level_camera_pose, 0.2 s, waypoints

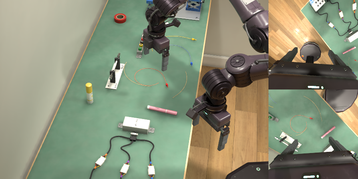R 85 1118 1358, 0 100 0, 55 0 -83, 110. L 231 1046 911, 0 100 0, -55 0 83, 110. Camera 1305, 0 69 73, 100 0 0
R521779589500600500555500417110 L558761478500600500445500583110

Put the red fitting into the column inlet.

R521784589500600500555500417110 L558766478500600500445500583110
